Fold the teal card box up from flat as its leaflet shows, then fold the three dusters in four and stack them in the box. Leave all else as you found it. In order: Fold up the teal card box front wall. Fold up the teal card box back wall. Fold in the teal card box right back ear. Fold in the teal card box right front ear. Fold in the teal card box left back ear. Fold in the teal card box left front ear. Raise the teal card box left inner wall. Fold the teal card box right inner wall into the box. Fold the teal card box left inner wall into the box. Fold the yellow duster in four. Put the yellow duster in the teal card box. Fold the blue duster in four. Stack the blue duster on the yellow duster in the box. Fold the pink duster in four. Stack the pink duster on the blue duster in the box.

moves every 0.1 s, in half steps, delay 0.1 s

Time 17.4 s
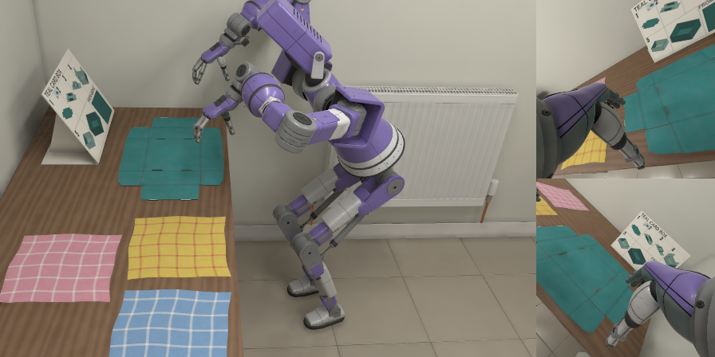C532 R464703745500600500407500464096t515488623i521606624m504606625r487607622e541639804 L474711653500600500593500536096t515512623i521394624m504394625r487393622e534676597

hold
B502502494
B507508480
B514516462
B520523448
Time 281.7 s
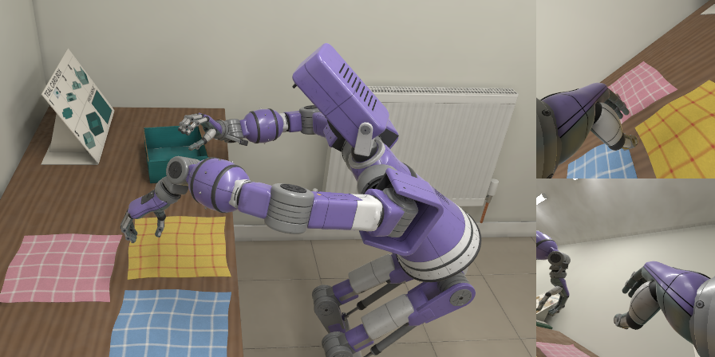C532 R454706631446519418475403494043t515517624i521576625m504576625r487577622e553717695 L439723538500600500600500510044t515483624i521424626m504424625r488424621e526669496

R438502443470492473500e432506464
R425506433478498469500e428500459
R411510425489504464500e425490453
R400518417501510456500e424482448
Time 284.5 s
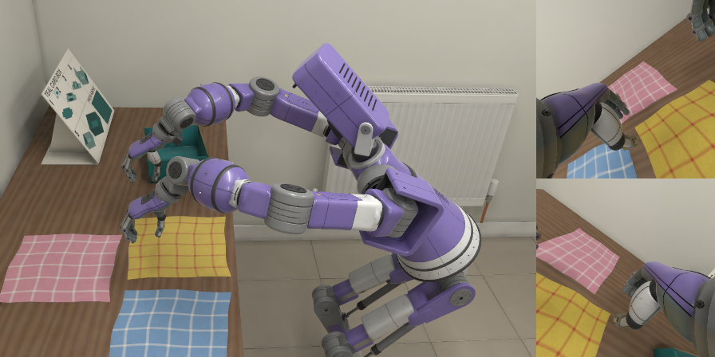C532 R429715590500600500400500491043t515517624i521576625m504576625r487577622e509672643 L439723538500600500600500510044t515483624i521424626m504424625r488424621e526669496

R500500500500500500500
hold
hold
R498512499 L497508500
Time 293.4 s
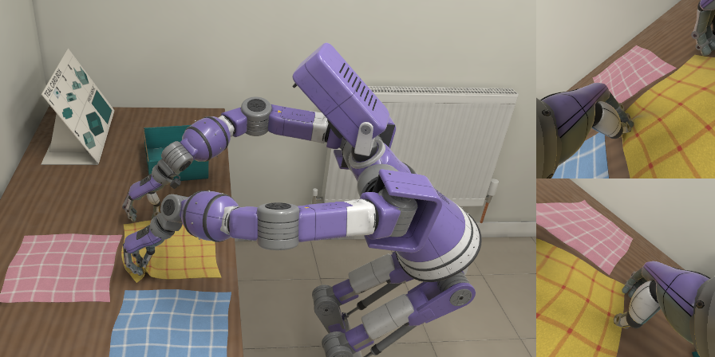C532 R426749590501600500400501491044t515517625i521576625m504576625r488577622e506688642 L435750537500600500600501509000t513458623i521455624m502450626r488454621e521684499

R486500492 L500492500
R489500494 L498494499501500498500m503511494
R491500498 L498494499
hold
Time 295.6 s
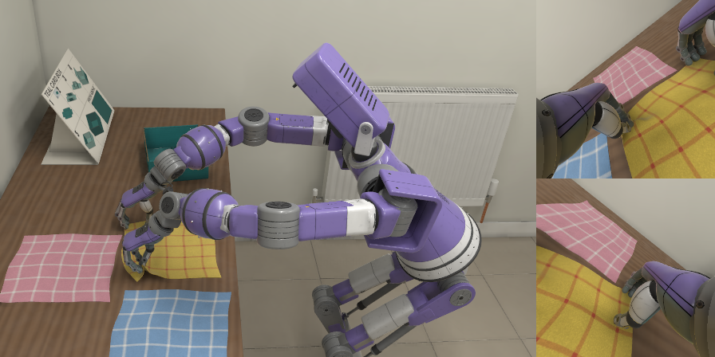C532 R422752584500600500400500491044t515517625i521576625m504576625r488577622e505692633 L434748537500600500600500509000t513458623i521455624m502450626r488454621e521683499

R500508500
R500510500
hold
Rt500501499 L499502502
hold
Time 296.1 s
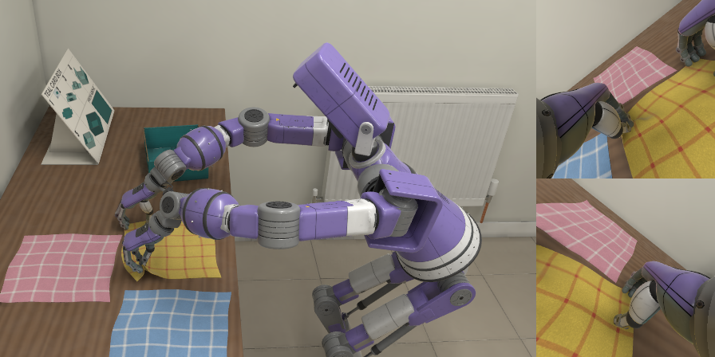C532 R422753584500600500400500491044t515517625i521576625m504576625r488577622e505693633 L435748537500600500600500509000t513458623i521455624m502450626r488454621e521683499

Ri499500501
Rm500501501
Rt500505500i500496500m500496500r500495500
Ri500495500
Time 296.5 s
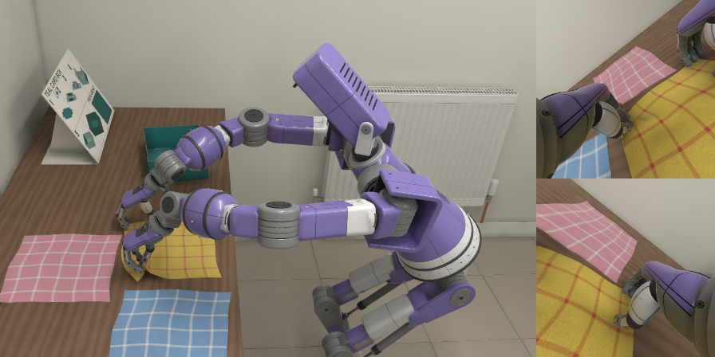C532 R422753584499600500400499491041t515518624i521575626m504575625r487576622e505693633 L435748537500600500600500509000t513458623i521455624m502450626r488454621e521683500

Ri500494500m500495500r500495500
Rt500503501m500496501r500495500
Rt500503501i500494500m500496501r500495500
Rt500504500i500494500m500495500r500495500
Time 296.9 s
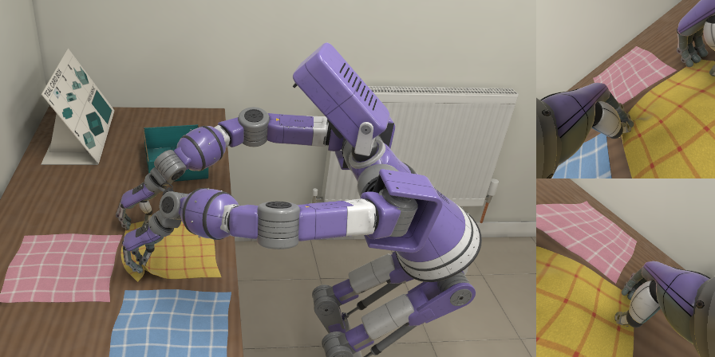C532 R422753584499600500400499491032t515522625i521570626m504569626r488568622e505693633 L435748537500600500600500509000t513458623i521455624m502450626r488454621e521683500

Rt500506500i500494500m500494500r500495500
Rt500506500i500494500m500495500r500495500
Rt500506500i500493500m500495500r500495500
Rt500506500i500493500m500495500r500495500
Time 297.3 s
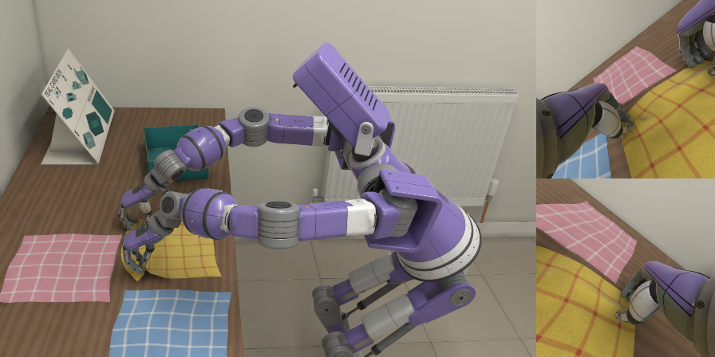C532 R422753584500600500400500491023t515526625i521565626m504563625r488563622e505693633 L435748537500600500600500509000t513458623i521455624m502450626r488454621e521683500

R502510501t500506499i500492499m500495500r500495500
Rt500506500i500492499m500495500r500495500
Rt500506500i500493500m500495500r500494500
Ri500494500m500495500r500494500
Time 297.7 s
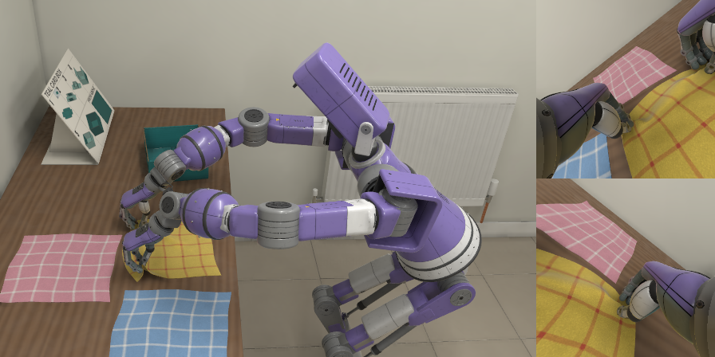C532 R422753584500600500400500491008t515533625i521556626m504556625r487556622e505693633 L435748537500600500600500509000t513458623i521455624m502450626r488454621e521683500

Rt500507499i500493499m500495500r500494500
R502510501t500507499i500492498m500494500r500494500
Ri500497499m500494500r500495500
Rt501508498i500496499m500497499
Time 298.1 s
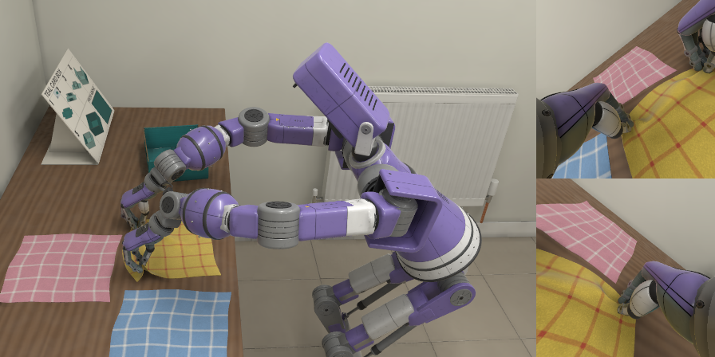C532 R422753584500600500400500491000t515536625i521550625m504551626r487548622e505692633 L435748537500600500600500509000t513458623i521455624m502450626r488454621e521683500

R502510501t502520493i499489496m501494497
Rt503531486i498482492m501491495
Rt504534483i498480490m501490494
Rt504528485
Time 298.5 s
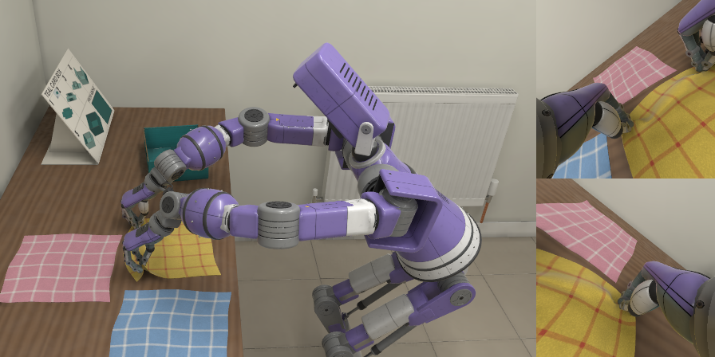C532 R422753584500600500400500491000t514546622i521548625m504547624r487547622e505693633 L435748537500600500600500509000t513458623i521455624m502450626r488454621e521683500

hold
hold
R502498504500498500500 L500494500499500502500
R504490505500498503500t506524487 L501488498
R507478508499500504500 L503480500499498504500
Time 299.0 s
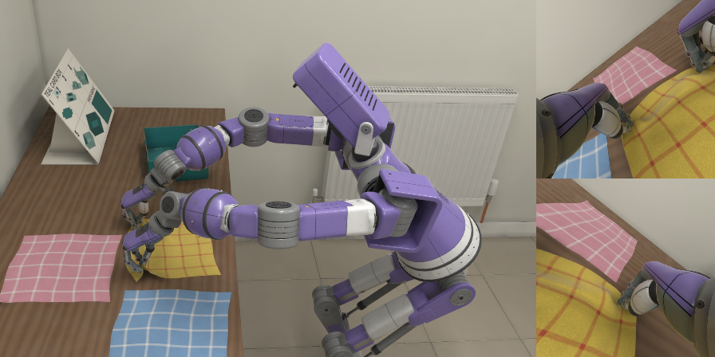C532 R422753584500600500401500490000t513547622i521548625m504548624r487547622e505692634 L435748537500600500600500509000t513458623i521455624m502450626r488454621e521682499

R510468507498500506500 L504474498500498507500
R512464511500500507500 L507472498500500507500
R513466510500500507500 L508474499500500507500
R517468508500500507500 L510474500498500509500
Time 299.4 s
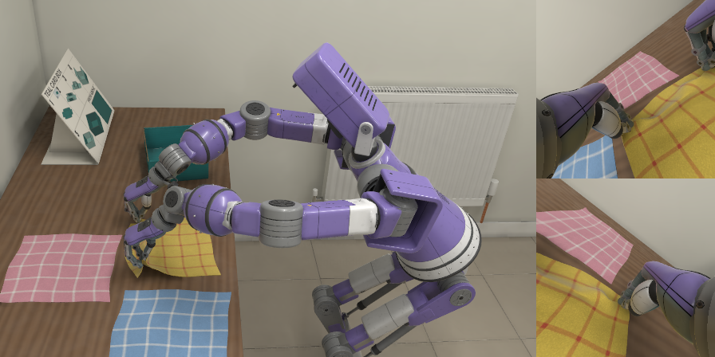C532 R424747586496600500401496490000t513547622i521548625m504548624r487547622e506689639 L435743537496600500599504510000t513458623i521455624m502450626r488454621e523680497

R521470508500500507500 L516476502500500507500e514478485
R523472510500500507500i498484491m500493496r500504500 L519478502500500507500
R524472508498500506500t504517491i499489494m500496498 L520478500500500507500
R527476508498500506500t502508495i500494497m500499499e510478527 L522482501500500507500
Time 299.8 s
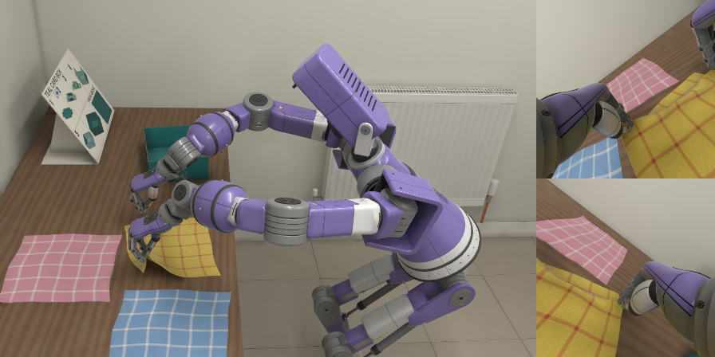C532 R429740588489599499401489490000t513548622i521548625m503548624r487549622e508684648 L439737537489599499599511510000t513458623i521455624m502450626r488454621e526675493

R530480507500500507500t501499499i500499500m500502501 L524486501500500507500
R532484507500500507500t500494501i498503501m500502501 L526488502498500509500
R535486506500500507500i499501501 L528492503498500509500
R537490508498500509500t500497501 L528494503500500507500
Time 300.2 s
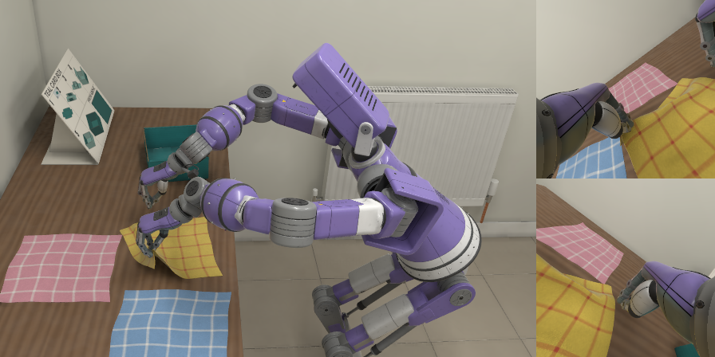C532 R434736589484599498402484490000t514546621i523550625m503549625r487551622e510681653 L443734537484599498598517510000t513458623i521455624m502450626r488454621e528674489

R538492506498500509500m499502501 L529494502500500507500
R536494505498500509500 L529496502500500507500e514492485
R536496505500500507500t500498500e512492521 L528498503500500507500
R529498504501500506500t500498500 L525498504498500506500
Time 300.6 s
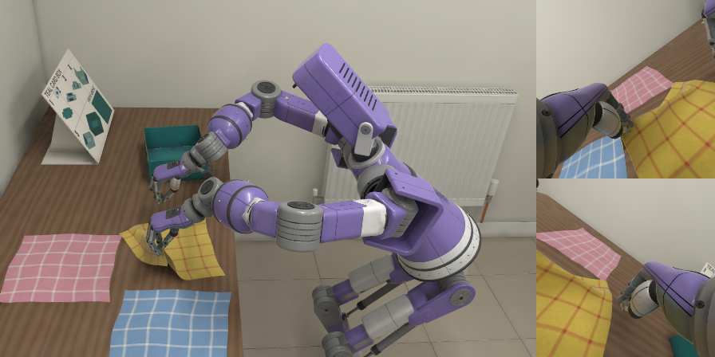C532 R442734591477597497403477490000t513544621i523550626m502551625r487551622e514681661 L449733538477597498597523510000t513458623i521455624m502450626r488454621e532672485

R520498503501500506500 L518498503499500504500
R512502501 L507502500
R504502501m501499500
L500500500
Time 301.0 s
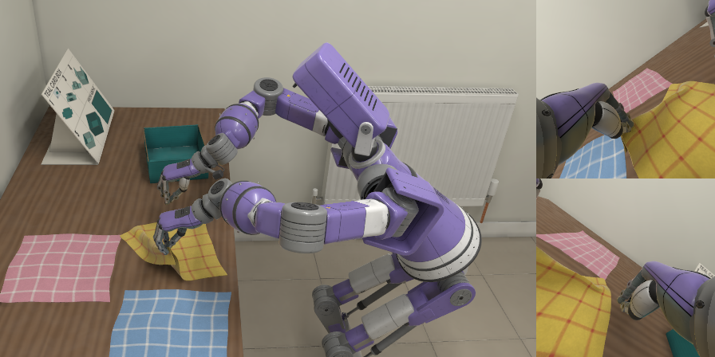C532 R446734591474596498404474491000t513543621i523550626m502551626r487551622e515680662 L452733538474597497596526510000t513458623i521455624m502450626r488454621e533672484

Rt501500501
Ri500499500
hold
R498500499
R491500496501492496500t501494501i500505501m499505500r500506500
R483500492502486494500t501483502i500517502m500516501r499518501
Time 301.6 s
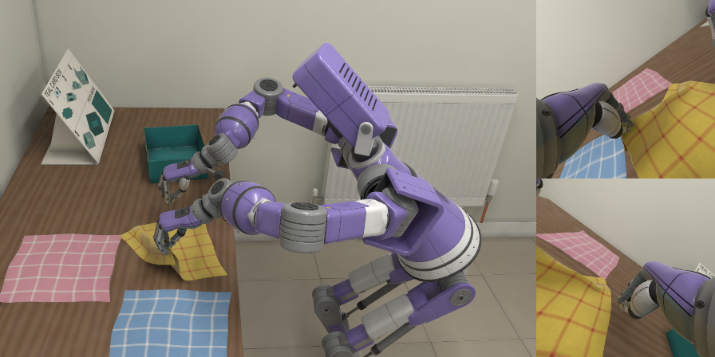C532 R446734591474597498404474490000t513542622i523550625m503551626r487551622e514680662 L452733538475597497596526510000t513458623i521455624m502450626r488454621e533672484

R471500486503478490500t501476501i501524502m500524500r500522501
R463500480502470487500t500481500i500520500m501519500r501514499
R460500477502468487500t500489500i499515499m501511499r501509499
R459500474504468488500i498506498r500505499
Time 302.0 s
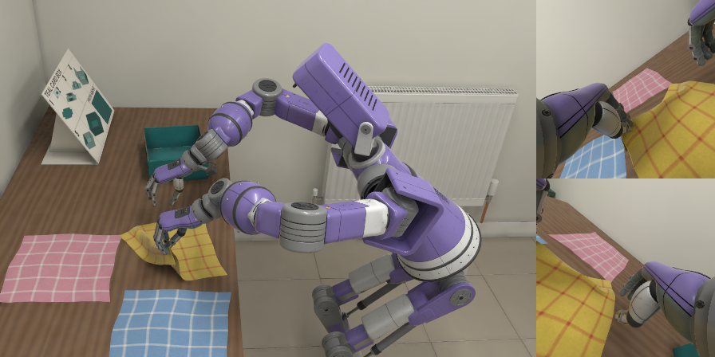C532 R441734588482598496405481475036t514521624i523571627m503573626r487571623e513680660 L452733538475597497596526510000t513458623i521455624m502450626r488454621e533672484

R459502474503468490500
R460502473503470490500t501500501i499499499
R460508473503474492500
R465514474504478495500t501501500
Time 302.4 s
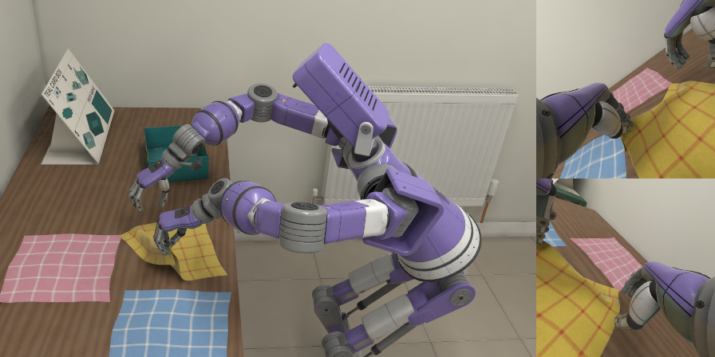C532 R432734582493600496413491452045t514517624i521576625m504577626r487576622e508683648 L452733538475597497596526510000t513458623i521455624m502450626r488454621e533672484

R468522476504480495500
R471526476504482495500
R474534478505480496500
R480536483505480496500
